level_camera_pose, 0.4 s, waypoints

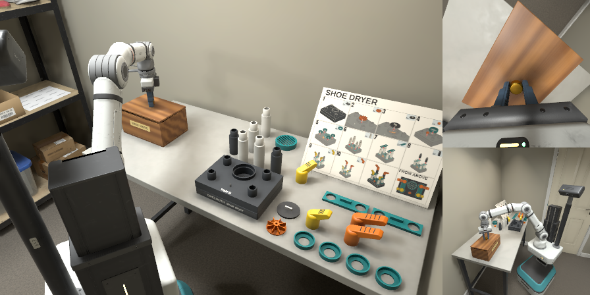R -328 608 1288, -2 100 0, -10 0 99, 27. Base. Camera 752, -2 55 83, 100 4 0
R418652572498600500490500599027 B500500500

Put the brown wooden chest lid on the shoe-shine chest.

R418653572500600501490499599016
